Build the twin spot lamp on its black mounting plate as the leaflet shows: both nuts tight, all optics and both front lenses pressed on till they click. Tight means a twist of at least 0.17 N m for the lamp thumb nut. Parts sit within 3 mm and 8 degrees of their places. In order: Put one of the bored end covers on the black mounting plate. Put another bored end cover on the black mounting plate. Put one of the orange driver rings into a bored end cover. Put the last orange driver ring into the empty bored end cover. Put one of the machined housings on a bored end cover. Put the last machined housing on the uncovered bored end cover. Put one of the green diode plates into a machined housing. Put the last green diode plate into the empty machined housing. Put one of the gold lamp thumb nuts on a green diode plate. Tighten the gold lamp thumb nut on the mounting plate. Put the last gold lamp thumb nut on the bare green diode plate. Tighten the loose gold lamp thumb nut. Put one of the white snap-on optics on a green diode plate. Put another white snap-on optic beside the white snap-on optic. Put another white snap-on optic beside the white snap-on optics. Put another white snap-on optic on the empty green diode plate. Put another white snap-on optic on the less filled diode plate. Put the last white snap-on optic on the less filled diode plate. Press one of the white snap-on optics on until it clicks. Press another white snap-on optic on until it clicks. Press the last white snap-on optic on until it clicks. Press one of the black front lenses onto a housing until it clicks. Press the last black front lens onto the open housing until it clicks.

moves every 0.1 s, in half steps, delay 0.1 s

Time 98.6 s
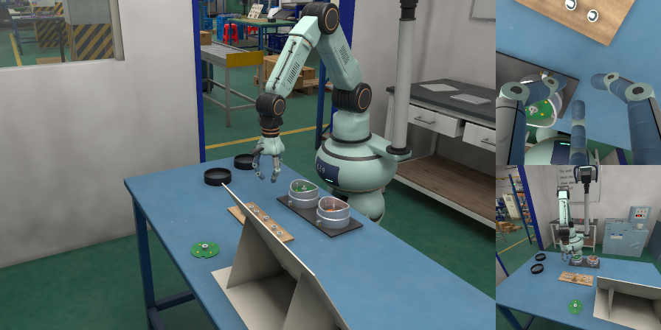C523 R513659595500600500463500593034t500475647i522513647m479512647e558535638

R377500493500516500500
R377500493499516503500
R379502492499514503500
R379502492499514503500
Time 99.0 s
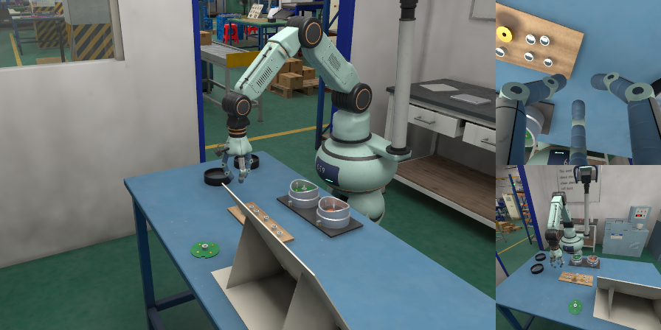C523 R486658594501600500474500597034t500475647i522513647m479512647e544546636

R379504492501514502500
R385512490501514502500
R405534493499512503500
R429552496499512503500
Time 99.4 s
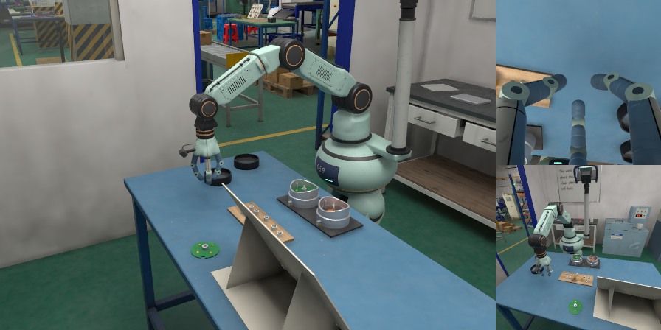C523 R460659593501600501485500599034t500475647i522513647m479512647e529565633

R454556496499510503500
R473548497499506503500
R487528498
hold
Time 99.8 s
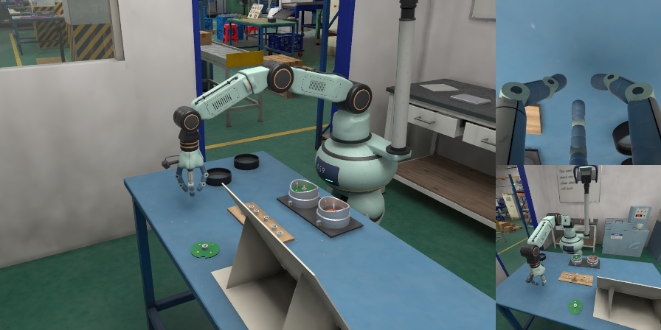C523 R449670592500600500492500600034t500475647i522513647m479512647e522582632

hold
hold
B500501500
B501504500
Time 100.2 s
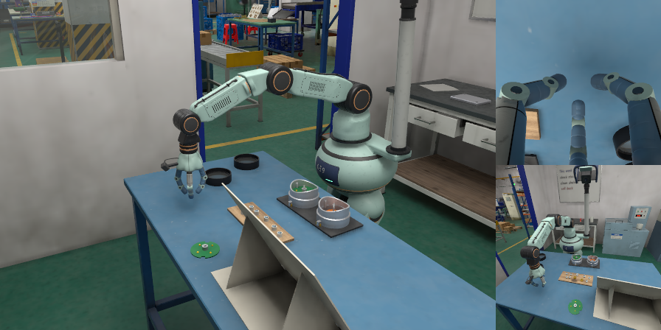C523 R448671592500600500492500600034t500475647i522513647m479512647e521583632

B501508500
B501513500
B502518500
B503522501
